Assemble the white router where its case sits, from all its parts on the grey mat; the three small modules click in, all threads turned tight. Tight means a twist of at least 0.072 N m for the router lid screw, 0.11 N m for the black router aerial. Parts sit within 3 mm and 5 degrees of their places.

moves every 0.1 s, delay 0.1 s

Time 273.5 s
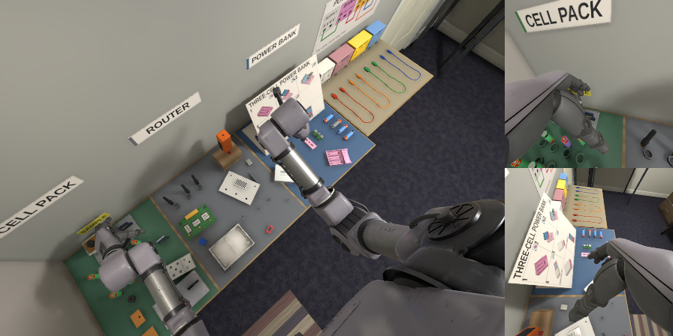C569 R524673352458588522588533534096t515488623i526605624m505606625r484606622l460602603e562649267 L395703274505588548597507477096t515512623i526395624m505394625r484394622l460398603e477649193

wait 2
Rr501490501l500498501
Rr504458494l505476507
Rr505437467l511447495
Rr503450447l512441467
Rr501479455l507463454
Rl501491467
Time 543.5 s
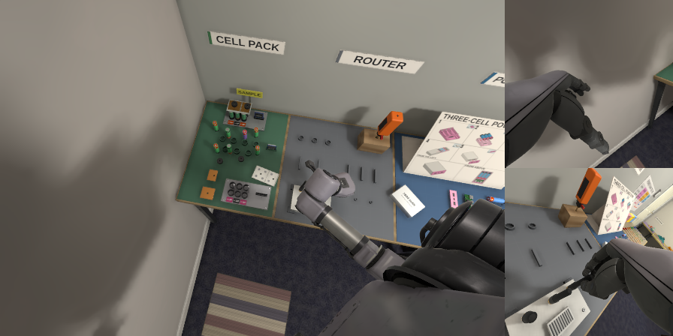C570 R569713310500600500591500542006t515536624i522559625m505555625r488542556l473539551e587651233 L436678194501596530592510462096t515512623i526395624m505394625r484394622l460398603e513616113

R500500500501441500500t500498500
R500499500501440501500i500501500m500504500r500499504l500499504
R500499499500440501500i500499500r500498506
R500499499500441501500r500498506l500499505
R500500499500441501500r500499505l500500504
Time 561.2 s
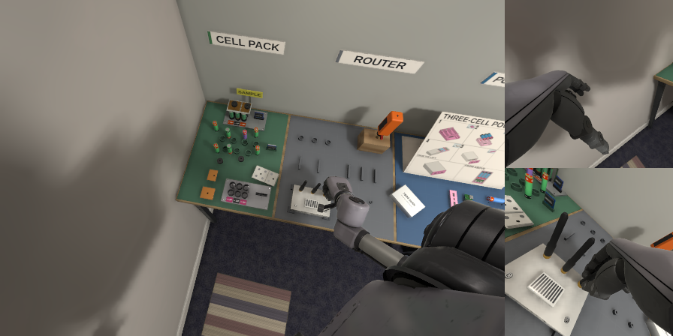C570 R569729310499600501507499600006t513535624i521555625m505558625r488543556l472540551e606640226 L436678194501596530592511462096t515512623i526395624m505394625r484394622l460398603e513616113

hold
Rt510531485i499487494m500482490
Rt504514496i500495498m500492497
Rt499500500i500501500m500500501
R500500500500500500500t500499500m500501500
hold
Rt501500499i500501500m500501499
Rt500499500i500502500m500502500
Rt501495500i501507500m500506500r500499502l500499502
Rt502495500i501510500m500506500r500499505l501498505
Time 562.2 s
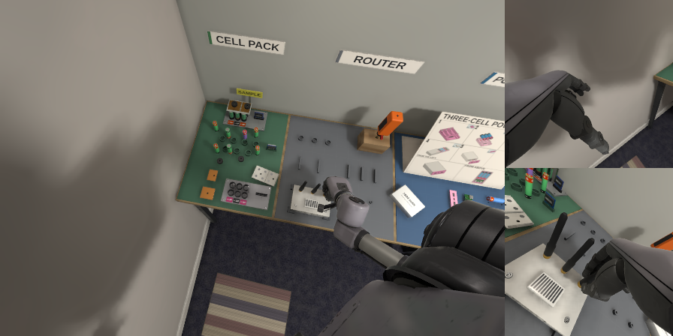C570 R569729310500600501507499600012t512532624i521557625m505561625r488543556l472540551e606640226 L436678194501596530592511462096t515512623i526395624m505394625r484394622l460398603e513616113

Rm500503499r500499505l501497506
R500499500t502499501i500503501r500499505l500499505
R500493500t501500500m500499500r500499505l500500504
R501484500r500499504
R501473500r500499503
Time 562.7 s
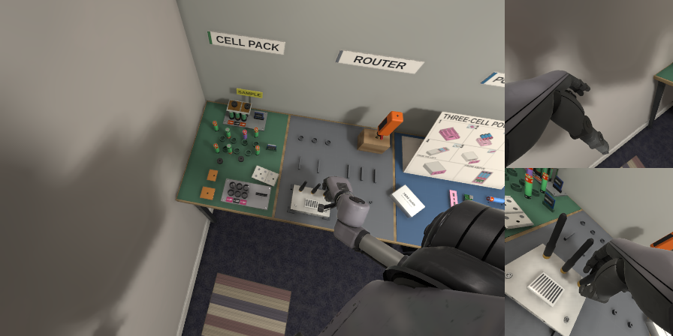C570 R569728310500600501507499600024t515528624i522566626m505566625r489541563l473538558e607640226 L436678194501596530592511462096t515512623i526395624m505394625r484394622l460398603e513616113

R501464500
R500459500
R500459500499500499500
R500467500
R500475500
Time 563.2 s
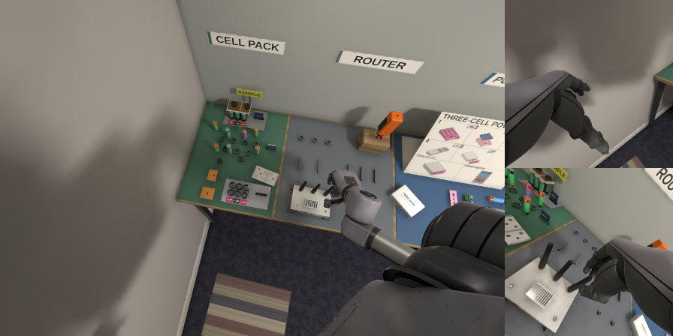C570 R569710310500600500507500600023t515528624i522566626m505565625r489540566l473538559e616632226 L436678194501595530592510462096t515512623i526395624m505394625r484394622l460398603e513616113

R500486500
hold
R500499500
hold
Rt500499500i500501499m500502500
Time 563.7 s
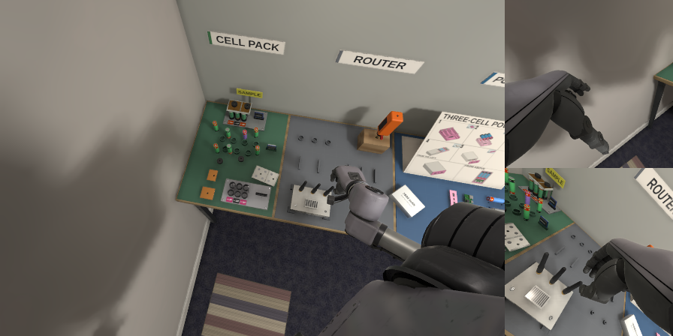C570 R569703310500600500507500600023t515528624i522566626m505565625r489540566l473538559e620629227 L436678194501596530592511462096t515512623i526395624m505394625r484394622l460398603e513616113

R500493498t500495500i500505499m500505500
R499485495t500492500i501508500m500508500
R497481483t500490500i501510500m500510500
R494482470t500491500i501509500m500509500
R492485461
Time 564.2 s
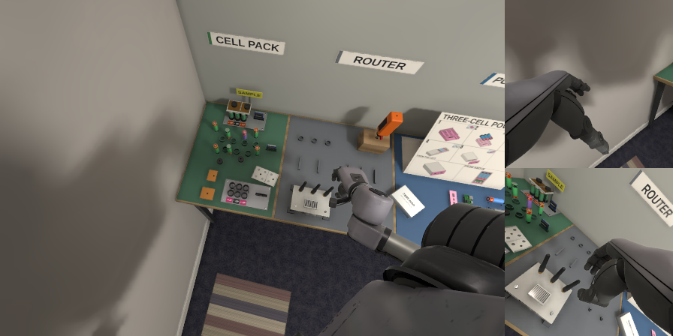C570 R568697305500600500507500600042t515519624i523575625m505575625r489540566l473538559e621627225 L436678194501595530592511462096t515512623i526395624m505394625r484394622l460398603e513616113

R492488460
R493491466
R495494474
R497497486
hold
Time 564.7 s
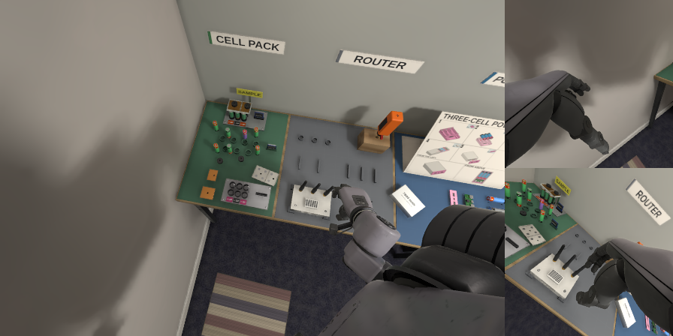C570 R565692288501600500507500600050t515515624i523579625m505579625r489540566l473538559e607623199 L436678194501596530592511462096t515512623i526395624m505394625r484394622l460398603e513616113

hold
hold
hold
hold
hold
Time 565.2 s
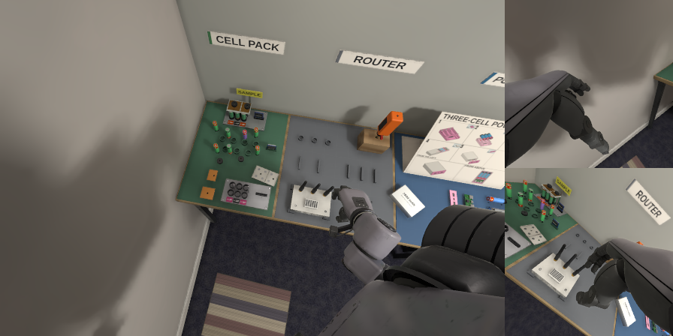C570 R564692288500600500507500600050t515515624i523579625m505579625r489540566l473538559e605623197 L436678194501596530592511462096t515512623i526395624m505394625r484394622l460398603e513616113

hold
hold
hold
hold
